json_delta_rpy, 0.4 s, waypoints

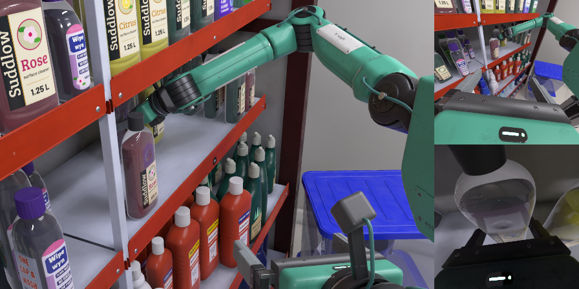R 551 -751 1171, 65 -55 -53, -64 -77 0, 87. L 513 63 1363, -10 -95 -30, -99 14 -10, 110. Camera 745 417 1713, -33 -82 -47, -93 37 0

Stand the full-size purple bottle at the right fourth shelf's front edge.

{"right": {"position": {"x": -67.9, "y": 109.5, "z": 3.9}, "rotation": {"roll": 0.0, "pitch": -0.1, "yaw": -2.9}, "grip": 0.74}, "left": {"position": {"x": -1.1, "y": 1.3, "z": 0.3}, "rotation": {"roll": -0.1, "pitch": -0.1, "yaw": 0.0}}}
